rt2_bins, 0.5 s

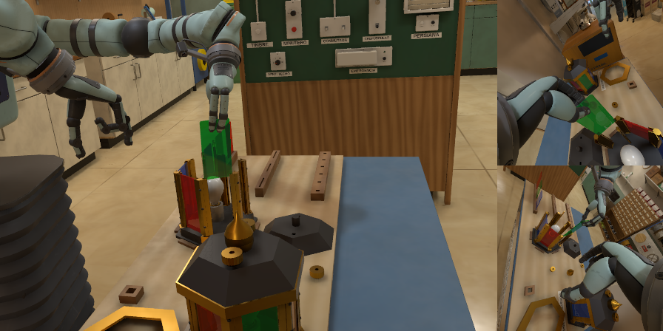R 409 -250 289, 0 0 -100, 80 60 0, 40, tips 13 3 104, 13 75 105, 5 37 62. L 552 -77 259, -19 -10 -98, -24 97 -5, 0, tips 13 -34 104, 18 -45 105, 4 -44 105. Base. Camera 665 -912 491, -6 93 -35, 100 4 -8

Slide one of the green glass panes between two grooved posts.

0 128 128 128 128 128 128 127 128 128 128 128 128 128 128 128 128 128 128 120 128 128 128 255 128 128 128 128 128 128 128 128 128 128 128 128
